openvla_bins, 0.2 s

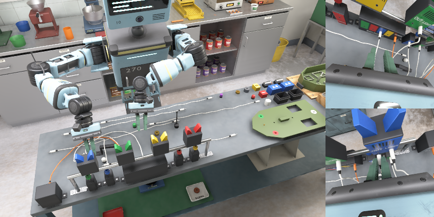R -299 190 947, 19 97 13, -96 21 -19, 9. L -99 92 1062, 3 100 6, -94 5 -33, 21. Base. Camera 952, -3 -72 -69

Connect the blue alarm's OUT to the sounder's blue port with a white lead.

129 131 125 128 128 128 1 128 128 128 128 128 128 49 128 128 128
